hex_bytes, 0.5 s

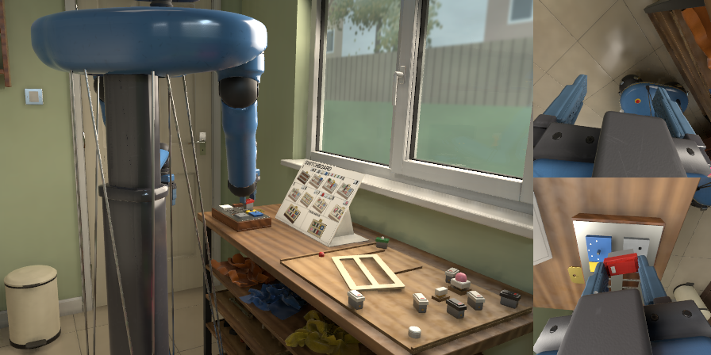R -70 425 1773, 1 100 7, -72 5 -69, 44. L -449 472 1884, 0 100 0, 94 0 -35, 94. Base. Camera 548, 0 18 98, 100 -2 0

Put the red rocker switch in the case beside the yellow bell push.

59B87E92F77B8ACABFA2B800800800800800800000800800800
